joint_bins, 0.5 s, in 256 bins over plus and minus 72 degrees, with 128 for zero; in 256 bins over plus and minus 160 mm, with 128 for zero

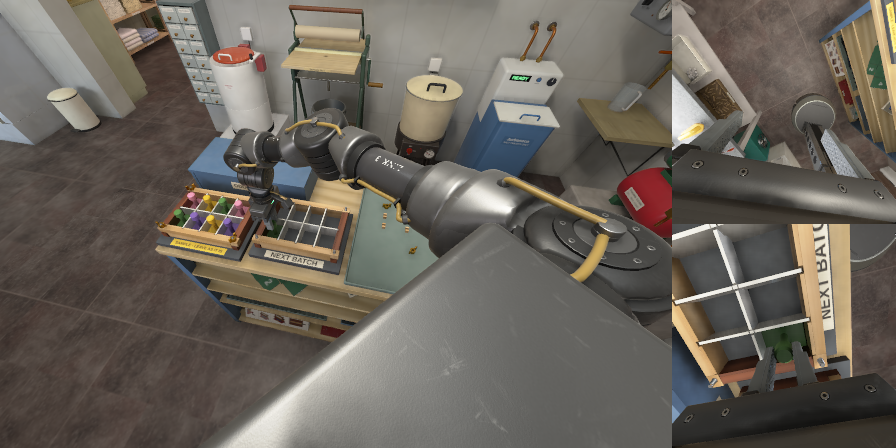R joints 79 6 -111 42 -67 9 89, 640 -172 953, 0 0 -100, -66 75 0, 24. L joints -15 134 20 108 -74 39 127, 414 481 1359, 0 0 -100, 0 -100 0, 110. Torso joints 920. Base. Head -36 53. Camera 110 -43 1608, 49 -36 -80, -59 -81 0

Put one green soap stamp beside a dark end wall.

128 128 128 129 128 127 129 85 128 128 128 128 128 128 128 255 128 128 128 128 128 128
